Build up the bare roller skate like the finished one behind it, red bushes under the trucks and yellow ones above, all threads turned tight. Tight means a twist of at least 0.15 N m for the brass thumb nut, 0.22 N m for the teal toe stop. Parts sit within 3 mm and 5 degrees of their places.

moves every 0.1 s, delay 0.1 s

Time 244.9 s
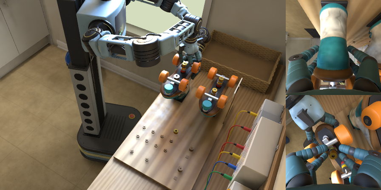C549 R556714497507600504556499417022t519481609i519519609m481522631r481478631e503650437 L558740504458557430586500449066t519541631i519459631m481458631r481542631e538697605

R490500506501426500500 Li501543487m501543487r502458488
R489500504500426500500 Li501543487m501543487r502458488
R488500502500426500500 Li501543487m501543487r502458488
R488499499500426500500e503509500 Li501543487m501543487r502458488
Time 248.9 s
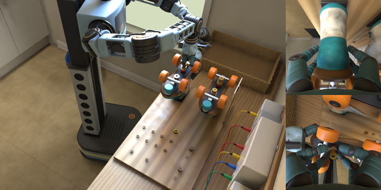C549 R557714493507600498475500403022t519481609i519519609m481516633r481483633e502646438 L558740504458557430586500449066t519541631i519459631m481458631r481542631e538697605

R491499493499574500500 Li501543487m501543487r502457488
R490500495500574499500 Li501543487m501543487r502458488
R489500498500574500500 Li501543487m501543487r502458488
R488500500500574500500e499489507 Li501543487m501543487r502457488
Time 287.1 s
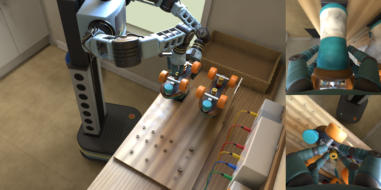C549 R537714476492600500500500600022t519481609i519519609m481517634r481484633e486642426 L558740504458557430586500449066t519541631i519459631m481458631r481542631e538697605

R500499506501539500500 Li501543487m501543487r502458488
Li501543487m501543487r502458488
Li501543487m501543487r502458488
R499500501 Li501543487m501543487r502458488
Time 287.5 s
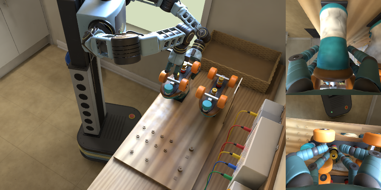C549 R538714478493600504544500590022t519481609i519519609m481517634r481484633e486640427 L558740504458557430586500449066t519541631i519459631m481458631r481542631e538697605

Li501543487m501543487r502458488
Rm500504500r500495500 Li501543487m501543487r502458488
Rm500505500 Li501543487m501543487r502458488
Rm500505500 Li501543487m501543487r502458488
Rm500503499r500496499 Li501543487m501543487r502458488
Rm500503499 Li501543487m501543487r502458488
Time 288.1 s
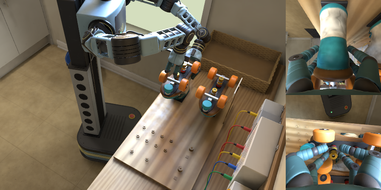C549 R538714478493600504544499590022t519481609i519519609m481520634r481480633e486640427 L558740504458557430586500449066t519541631i519459631m481458631r481542631e538697605

Rm500503499 Li501543487m501543487r502458488
Rm500502499r500500499 Li501543487m501543487r502458488
Rr500500499 Li501543487m501543487r502458488
Rm500499499 Li501543487m501543487r502458488
Li501543487m501543487r502458488
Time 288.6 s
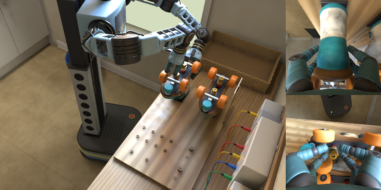C549 R538714478493600504543499590022t519481609i519519609m481523632r481478631e486640427 L558740504458557430586500449066t519541631i519459631m481458631r481542631e538697605

Rm500499499 Li501543487m501543487r502458488
Li501543487m501543487r502458488
Li501543487m501543487r502458488
Li501543487m501543487r502458488
Li501543487m501543487r502458488
R499499498500487500500 Li501543487m501543487r502458488
R498499495500463500500 Li501543487m501543487r502458488
R498499492500441500500 Li501543487m501543487r502458488
R499500490500429500500 Li501543487m501543487r502458488
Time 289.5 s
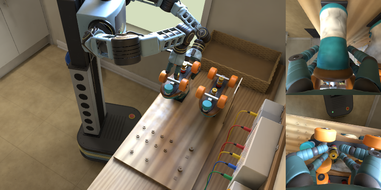C549 R538714478492600504537499593022t519481609i519519609m481523631r481478631e486641426 L558740504458557430586500449066t519541631i519459631m481458631r481542631e538697605

R501500490499426500500e503508498 Li501543487m501543487r502458488
R503499490499425500500e503506499 Li501543487m501543487r502458488
R505499492499425500500e503506499 Li501543487m501543487r502458488
R507499494500425500500e503507498 Li501543487m501543487r502458488
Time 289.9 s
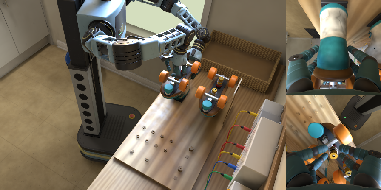C549 R538714474492600496449500586022t519481609i519519609m481523631r481478631e487644425 L558740504458557430586500449066t519541631i519459631m481458631r481542631e538697605

R509500495500425500500e503508498 Li501543487m501543487r502458488
R510500497500424499500e502508498 Li501543487m501543487r502458488
R510499500500424499500e502508498 Li501543487m501543487r502458488
R509499503500424499500e502507498 Li501543487m501543487r502458488
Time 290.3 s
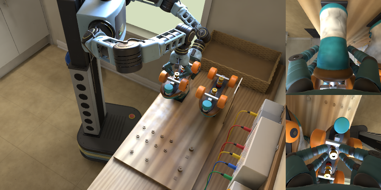C549 R541714472497600492404499527022t519481609i519519609m481523631r481478631e487647424 L558740504458557430586500449066t519541631i519459631m481458631r481542631e538697605

R509499505500425500500e502506498 Li501543487m501543487r502458488
R508500507500425500500 Li501543487m501543487r502458488
R506500509500425500500 Li501543487m501543487r502458488
R504499510500424499500 Li501543487m501543487r502458488
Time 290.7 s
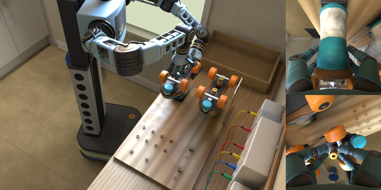C549 R545714473505600494425499434022t519481609i519519609m481523631r481478631e488649423 L558740504458557430586500449066t519541631i519459631m481458631r481542631e538697605

R502499511500424499500e501508497 Li501543487m501543487r502458488
R500499511500425499500e501507498 Li501543487m501543487r502458488
R497499511500425500500e502507499 Li501543487m501543487r502458488
R495500511500425500500e502507499 Li501543487m501543487r502458488
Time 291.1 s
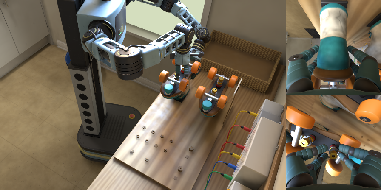C549 R546713476508600499493500400022t519481609i519519609m481523631r481478631e488652422 L558740504458557430586500449066t519541631i519459631m481458631r481542631e538697605

R493500510500424500500 Li501543487m501543487r502458488
R491500508501424500500 Li501543487m501543487r502458488
R489500506500425500500 Li501543487m501543487r502458488
R488499504500425500500e502508499 Li501543487m501543487r502458488
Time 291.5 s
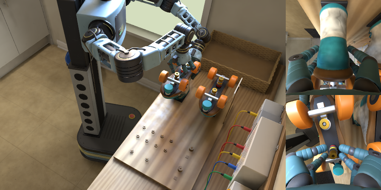C549 R545714479506600505573499431022t519481609i519519609m481523631r481478631e488654422 L558740504458557430586500449066t519541631i519459631m481458631r481542631e538697605

R488499502500425500500e502505500 Li501543487m501543487r502458488
R488499499500424501500e502505500 Li501543487m501543487r502458488
R490500498500437501500e502504500 Li501543487m501543487r502458488
R494500499500461500500 Li501543487m501543487r502458488
